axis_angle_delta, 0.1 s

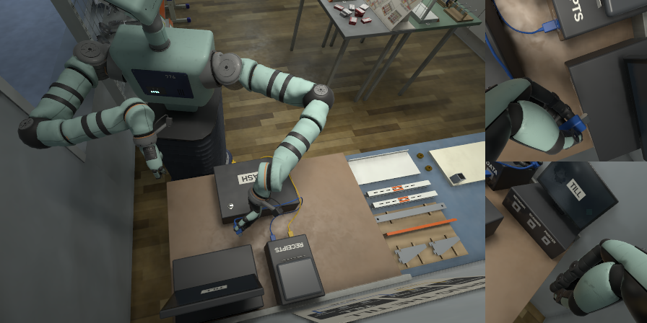R 398 43 243, 0 0 -100, 94 34 0, 0, tips 10 35 102, 18 40 105, 4 42 106. L 551 306 215, 68 -64 -36, 22 -29 93, 7, tips 11 -31 104, 17 -51 105, 3 -50 105. Base. Camera 721 319 926, -49 -2 -87, -8 100 2

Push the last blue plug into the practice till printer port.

right thumb: 0.0 0.1 0.0; index: 0.0 0.0 0.0; middle: 0.0 -0.2 -0.1
left position: 1.5 -2.1 0.2; rotation: -0.70 -0.38 -0.61 4.0; gripper: 0.0; thumb: 0.2 -1.4 -0.5; index: 0.0 0.9 -0.3; middle: 0.1 0.6 -0.2
base: 0.0 0.0 0.0
